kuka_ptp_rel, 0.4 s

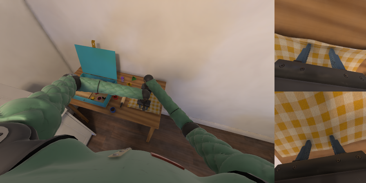R joints 30 8 -45 79 26 -95 49, 758 31 19, -1 0 -100, 12 99 0, 56. L joints 57 32 -99 104 54 -72 73, 589 40 19, 0 0 -100, 13 99 0, 55. Torso joints 922. Base. Camera 139 16 873, 59 11 -80, 18 -98 0

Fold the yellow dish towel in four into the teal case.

R: PTP_REL {A1 0.01, A2 -0.12, A3 -0.04, A4 -0.68, A5 -0.06, A6 0.46, A7 -0.21}
R: GRIP(53.0)
L: PTP_REL {A1 -0.14, A2 -0.17, A3 -0.17, A4 -0.56, A5 -0.05, A6 0.38, A7 -0.19}
